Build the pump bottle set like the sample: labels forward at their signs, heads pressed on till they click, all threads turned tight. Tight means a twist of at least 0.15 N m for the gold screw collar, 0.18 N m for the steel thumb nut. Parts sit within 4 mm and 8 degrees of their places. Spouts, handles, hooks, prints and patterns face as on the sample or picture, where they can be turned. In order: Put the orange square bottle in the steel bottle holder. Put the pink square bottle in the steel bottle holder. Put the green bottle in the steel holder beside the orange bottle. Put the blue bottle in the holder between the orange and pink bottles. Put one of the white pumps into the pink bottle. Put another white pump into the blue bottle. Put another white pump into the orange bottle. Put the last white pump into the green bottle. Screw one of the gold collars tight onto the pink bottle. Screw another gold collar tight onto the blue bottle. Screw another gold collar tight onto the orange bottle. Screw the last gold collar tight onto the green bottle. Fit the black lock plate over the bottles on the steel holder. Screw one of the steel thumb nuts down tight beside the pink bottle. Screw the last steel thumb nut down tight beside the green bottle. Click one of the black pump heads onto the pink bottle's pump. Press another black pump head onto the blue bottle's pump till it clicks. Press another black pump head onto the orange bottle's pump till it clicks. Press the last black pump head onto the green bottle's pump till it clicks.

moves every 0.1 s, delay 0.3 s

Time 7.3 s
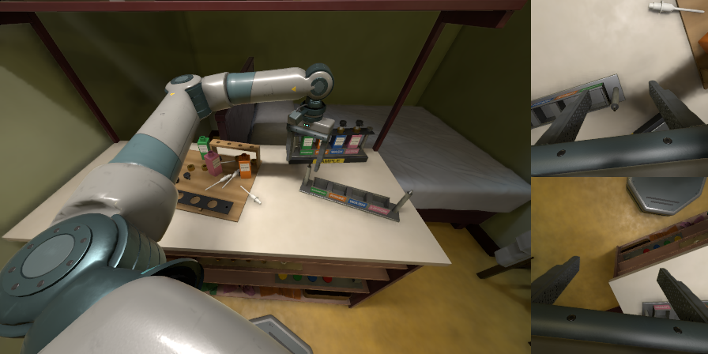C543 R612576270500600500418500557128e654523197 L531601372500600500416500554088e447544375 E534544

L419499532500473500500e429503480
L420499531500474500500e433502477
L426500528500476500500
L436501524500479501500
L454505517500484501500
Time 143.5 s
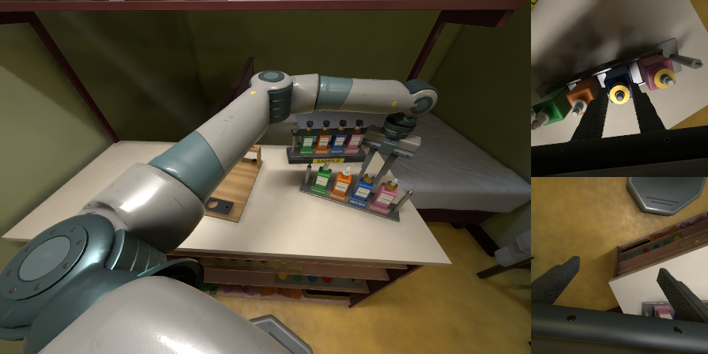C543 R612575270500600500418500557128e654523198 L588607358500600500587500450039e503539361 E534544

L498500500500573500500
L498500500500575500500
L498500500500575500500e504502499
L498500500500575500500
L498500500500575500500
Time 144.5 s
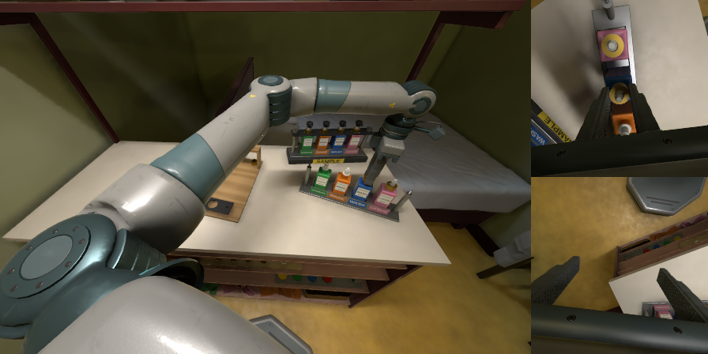C543 R612576270500600500418500557128e654523198 L588607358500600500451500413031e502542362 E534544

L499500500500575500500
L499500500500576500500
L498500500500576500500
L498500500500576500500
L498500500500575500500
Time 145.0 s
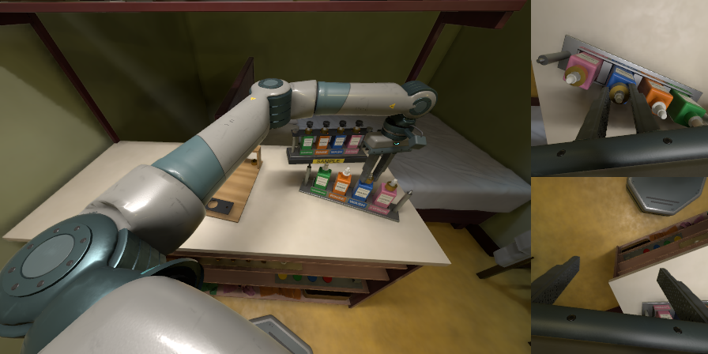C543 R612576270500600500418500557128e654523198 L588608358500600500400500498031e503543362 E534544

L499500500500571500500
L499500500500552500500
L499500499500530500500
hold
hold
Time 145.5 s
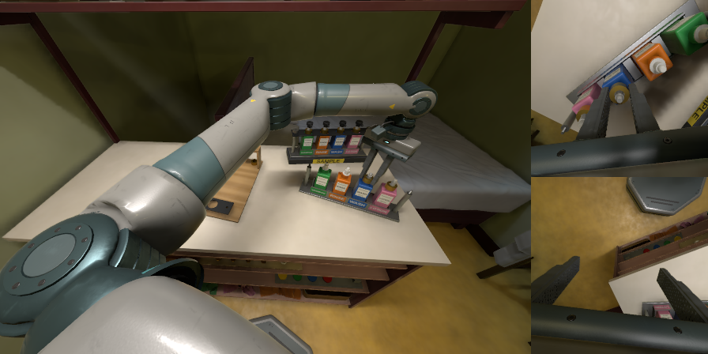C543 R612576270500600500418500557128e654523198 L588608358500600500448500585031e503545362 E534544

hold
hold
L498500500500477499510
L498500500500454499508
L498499500500435500500
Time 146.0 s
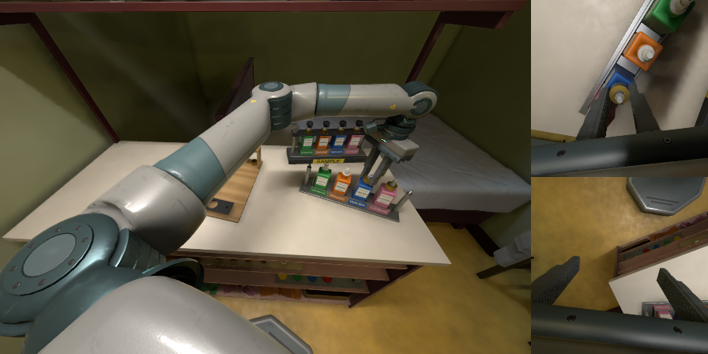C543 R612576270500600500418500557128e654523198 L588608358499600500472500596031e503545362 E534544

L499498500500428500500
L499498499500426500500
L499499499500425500500
L498499500500425500500e501497499
L498499500500425500500
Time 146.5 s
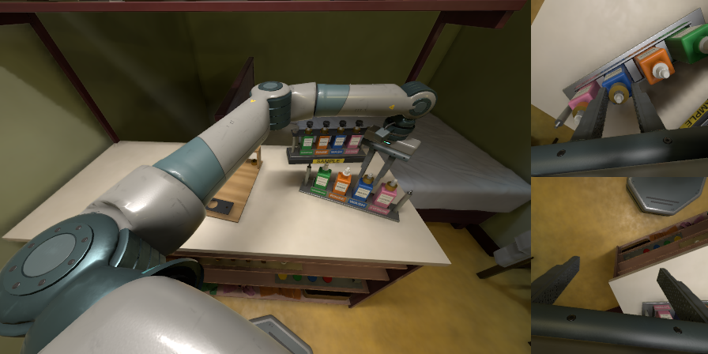C543 R612576270500600500418500557128e654523198 L588608358500600500424500565039e503545362 E534544

L499499500500424499500
L499499499500424499500
L499499500500424500500
L498498500500425500500
L498498500500425500500
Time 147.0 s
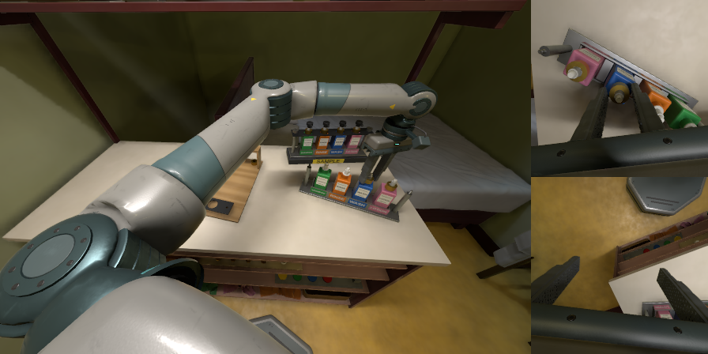C543 R612576270500600500418500557128e654523198 L588608358500600500406500467039e503543362 E534544

L498498499501425500500
L499499499500425500500e502494498
L499499499500425500500
L499499500500424500500
L498499500500424500500
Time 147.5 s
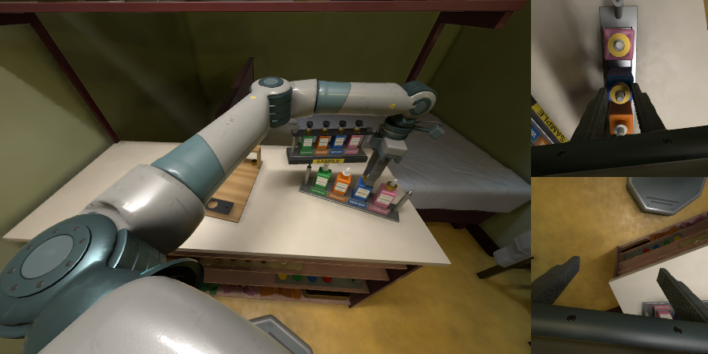C543 R612576270500600500418500557128e654523198 L588608358500600500481500402039e503542362 E534544

L498499500501424500500
L498499500500432500500
L499499500500471500500
L499499499500516500481
L499499499500551500500
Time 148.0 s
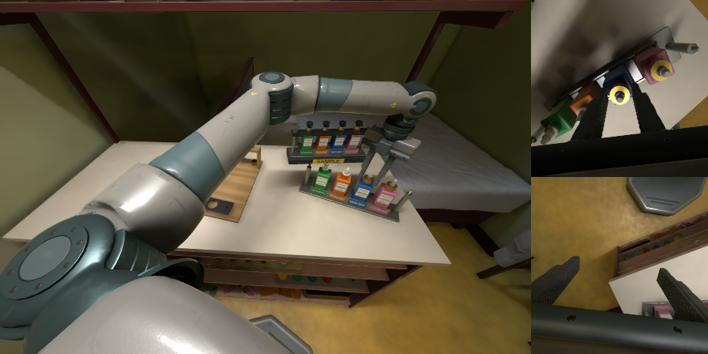C543 R612576270500600500418500557128e654523198 L588608358500600500575500434039e503540361 E534544

L498500499500567500500
L498500499500573499500
L498500499500574499500
L498500500500575500500
L498500500500575500500
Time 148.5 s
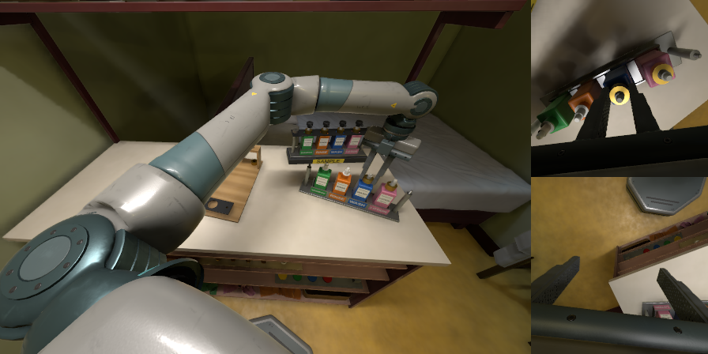C543 R612576270500600500418500557128e654523198 L588608358499600500567500426031e503540361 E534544

L498500500500575500500
L498500500500575500500
L498500500500576501500
L498500500500576501500
L498500500500576501500
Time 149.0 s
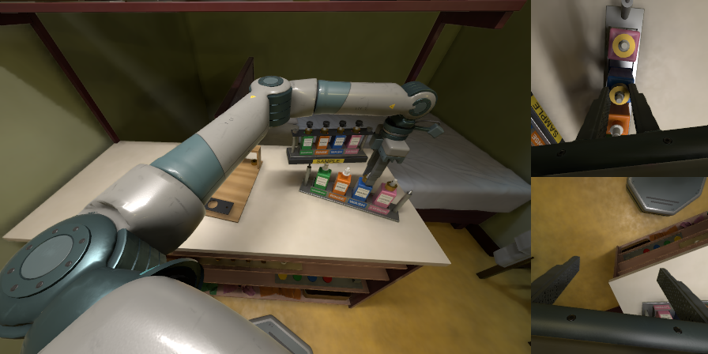C543 R612576270500600500418500557128e654523198 L588608358500600500471500404031e502542362 E534544

L498500500500575500500
L498500500500575500500
L498500500500575500500
L498500500501575500500
L498500500501575500500
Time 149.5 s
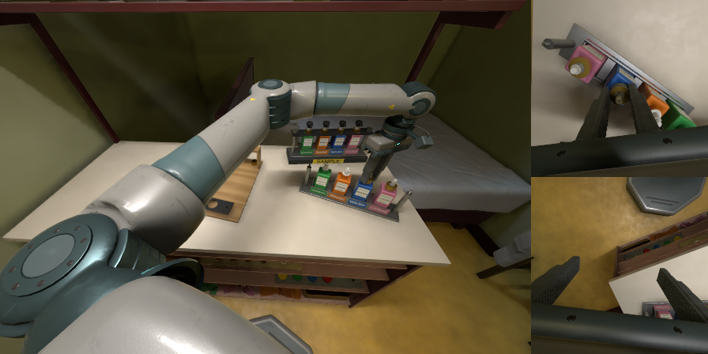C543 R612576270500600500418500557128e654523198 L588608358500600500403500478031e502544362 E534544

L499500500501575500500
L499500500501572500500
L499500500501553500500
hold
hold
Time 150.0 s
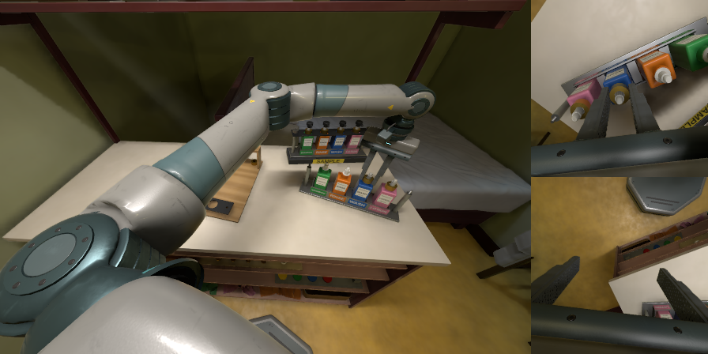C543 R612576270500600500418500557128e654523198 L588608358500600499431501572031e502545362 E534544

hold
hold
hold
L499500500501477500510
L499500500501454500508
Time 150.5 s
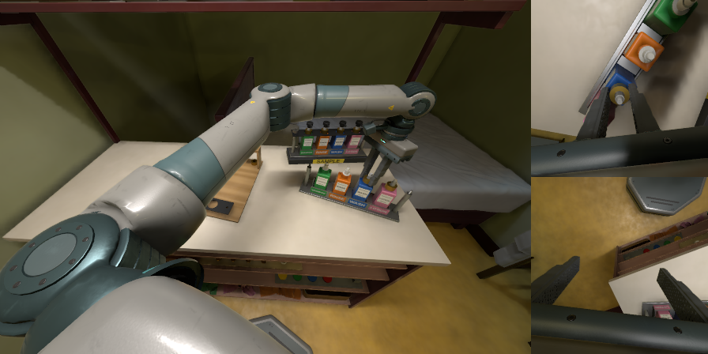C543 R612576270500600500418500557128e654523198 L588608358500600500470500596031e503546362 E534544

L499499500500435500500
L498498499500429500500e501496499
L498498499500426500500
L498499500500425500500
L499499500500425500500
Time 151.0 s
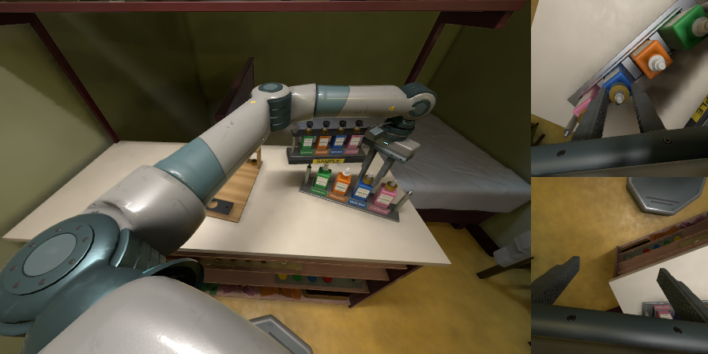C543 R612576270500600500418500557128e654523198 L588608358500600500437500578039e503545362 E534544

L499499500500425499500
L499499499500425499500
L498499499500425500500
L498499499500425500500
L499499500500425500500
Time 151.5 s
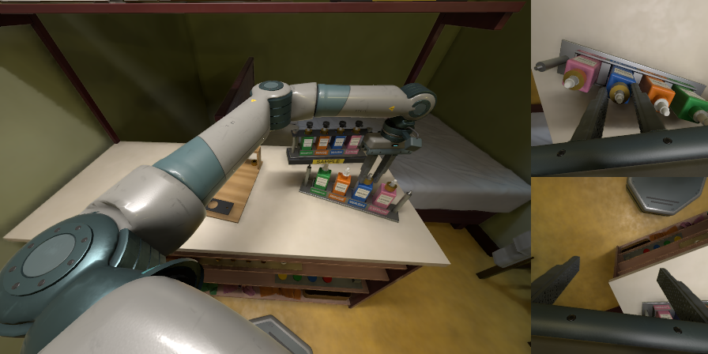C543 R612576270500600500418500557128e654523198 L588609358500600500401500487039e503544362 E534544

L499499500500425500500e502495498
L499499500500425500500
L499498500500424500500
L499498500500424499500
L498499500501425500500
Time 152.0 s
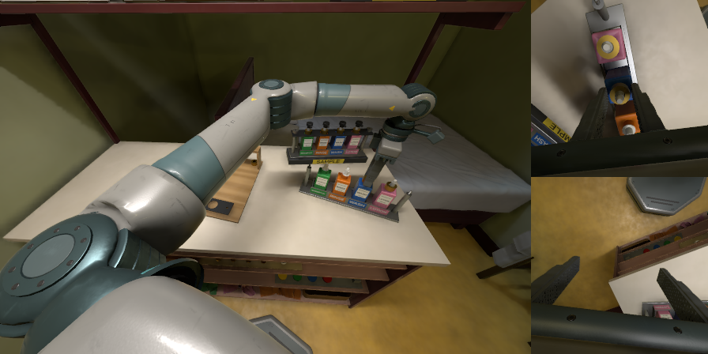C543 R612576270500600500418500557128e654523198 L588609358500600500461500408039e503543361 E534544

L498499500501425500500
L499499500500425500500
L499499499500432500500
L499499499500471500500
L498499499500516500481
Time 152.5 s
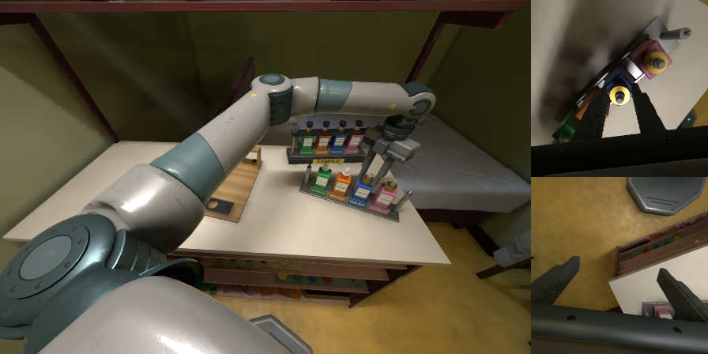C543 R612576270500600500418500557128e654523198 L588608358500600500560500420039e503541361 E534544

L498499500500551500500
L498499500500567500500
L498499500500573500500
L498499500500575500500
L498499500500575500500
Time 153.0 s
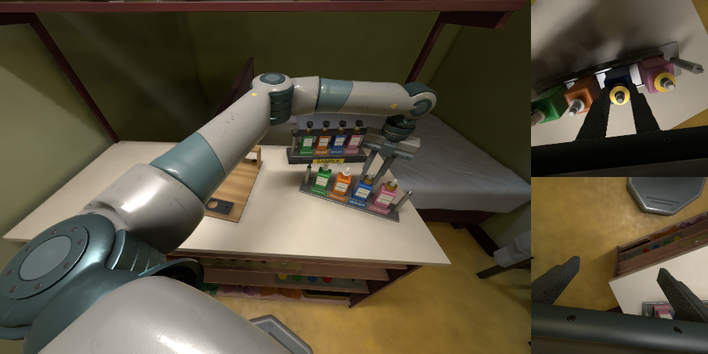C543 R612576270500600500418500557128e654523198 L588608358500600500580500440031e503540361 E534544

L498500500500575500500
L498500500500575500500
L498500500500576499500
L498499500500576499500
L499499500500576499500
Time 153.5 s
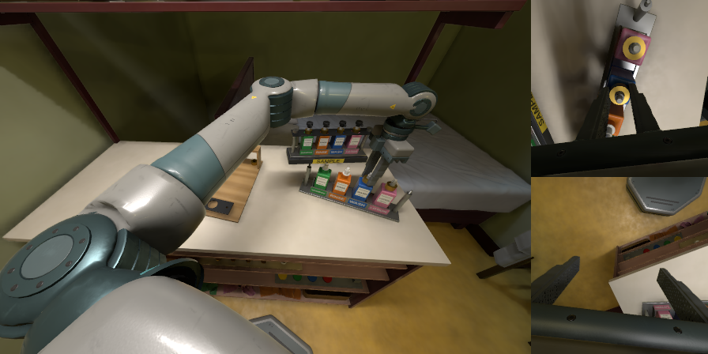C543 R612576270500600500418500557128e654523198 L588608358500600500490500400031e503542361 E534544

L499499500500575500500
L499500500501575500500
L499500499501575500500
L499500499500576499500
L499500499500576499500
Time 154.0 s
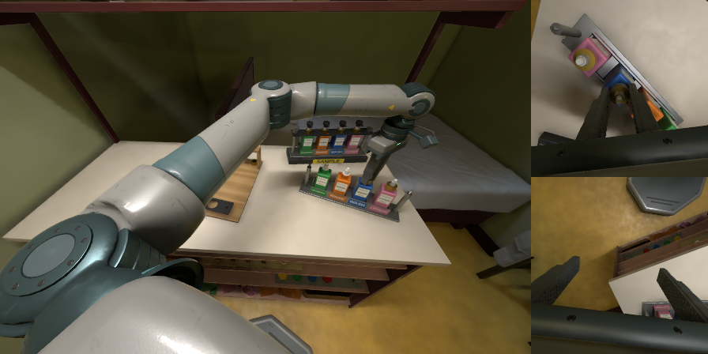C543 R612576270500600500418500557128e654523198 L588608358500600499409499459031e503544362 E534544

L499500500500576499500
L498500500500575500500
L498500499500571500500
L499499499500552500500
L499499499500530500500
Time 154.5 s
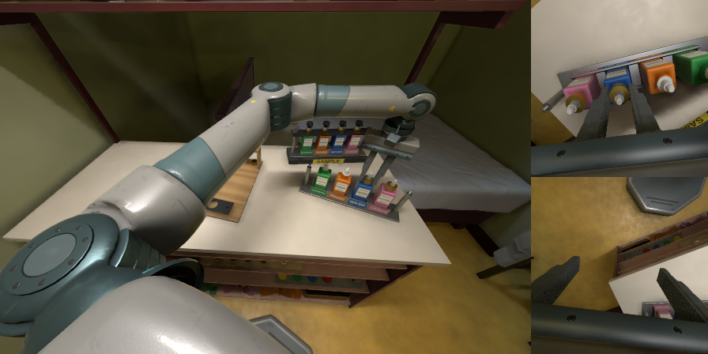C543 R612576270500600500418500557128e654523198 L588609358500600500418500558031e503545362 E534544

hold
hold
hold
hold
hold
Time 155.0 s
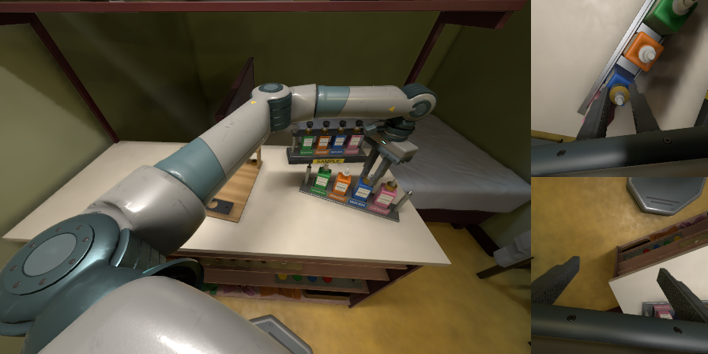C543 R612576270500600500418500557128e654523198 L588609358500600501471499596031e503546362 E534544

L498499500499477499510
L498499500499454499508
L498499500500435499500e502496499
L499499500500428500500
L499499500500426500500
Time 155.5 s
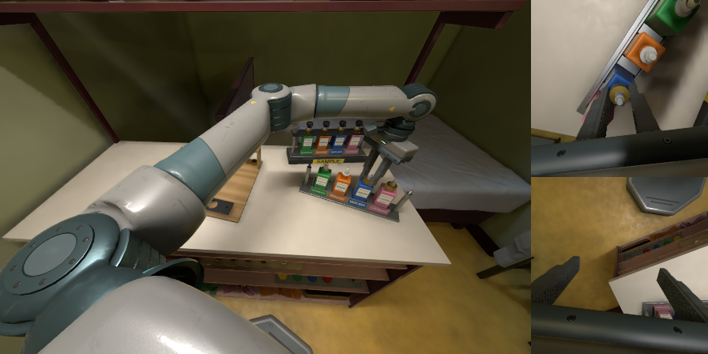C543 R612576270500600500418500557128e654523198 L588609358500600500461500592040e503546362 E534544

L499499499500425500500
L499499499500425500500
L499499500500425500500
L499499500500425499500
L498499500500425499500
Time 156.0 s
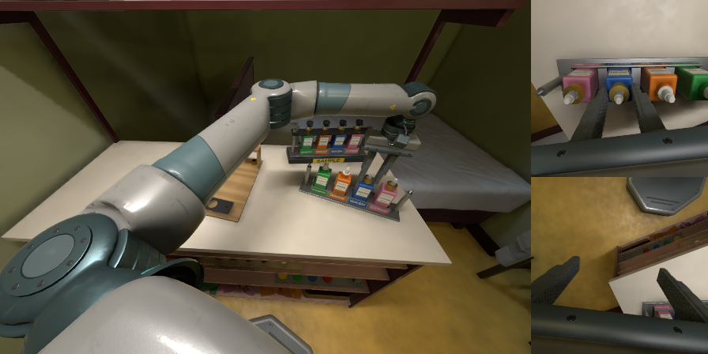C543 R612575270500600500418500557128e654523198 L588608358500600500402500518039e503543362 E534544

L498498500500425499500
L498498500500424500500
L499498500500424500500
L499499499500424500500
L499499499500425500500
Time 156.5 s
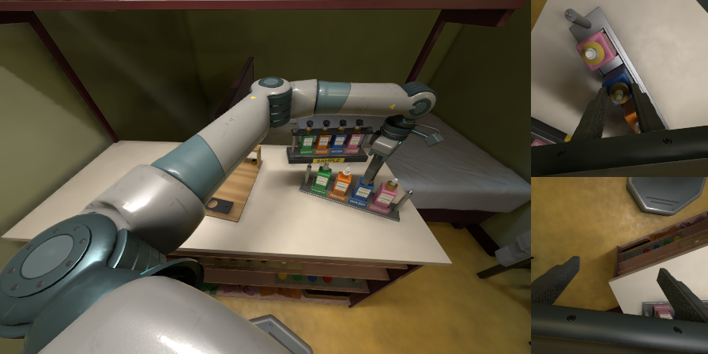C543 R612575270500600500418500557128e654523198 L588608358500600500434500425039e503542362 E534544

L499500499500425500500
L499499500500425500500
L499499500500425500500
L499499500501425500500
L498499500501432500500
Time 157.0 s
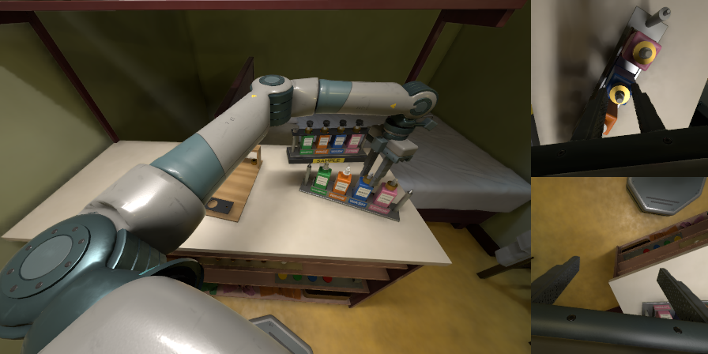C543 R612575270500600500418500557128e654523198 L588608358500600500532500405039e503541361 E534544

L498499500501471500500
L498499500500515500481
L498499500500550500500
L498499499500567500500
L499499499500573500500
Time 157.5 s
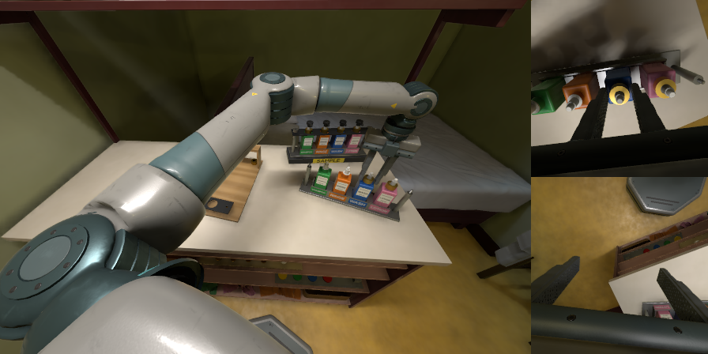C543 R612575270500600500418500557128e654523198 L588608358500600500590500457038e503540361 E534544

L499499499499575500500e502503499
L498499500499575500500
L498499500499575500500
L498499499500575500500
L498499499500575500500
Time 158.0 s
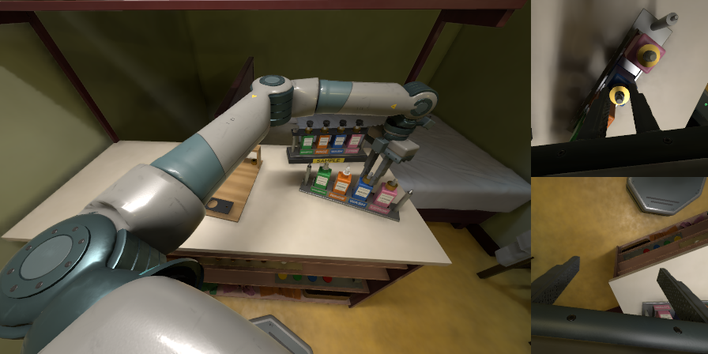C543 R612575270500600500418500557128e654523198 L588608358499600500521500402031e503541361 E534544

L498499500500575500500
L498499500500575500500
L498499500500576500500
L498499500500576500500
L498500500500577500500
